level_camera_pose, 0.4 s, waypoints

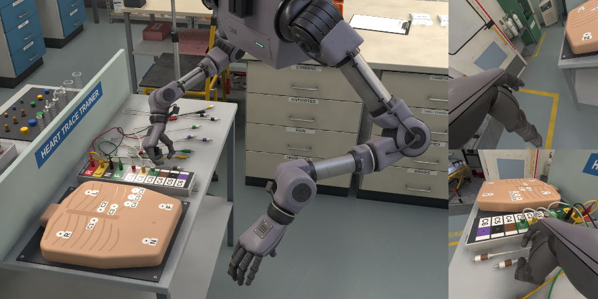R -209 1015 1431, 43 86 -28, -68 11 -73, 11, tips 15 28 108, 23 65 110, 5 43 74, -11 40 66, -27 38 59. L 64 904 854, 0 100 0, 83 0 55, 96, tips 15 12 123, 26 -105 124, 5 -106 125, -16 -106 122, -40 -102 103. Base. Camera 1044, 0 56 83, 100 1 0
R448754608543586472432511427011t500500500i500500500m500500500r500500500l500500500 L516726463500600500583500555096t500500500i500500500m500500500r500500500l500500500 B500500500

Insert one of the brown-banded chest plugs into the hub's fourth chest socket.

R455760607544585472432511427011t500500499l500501499
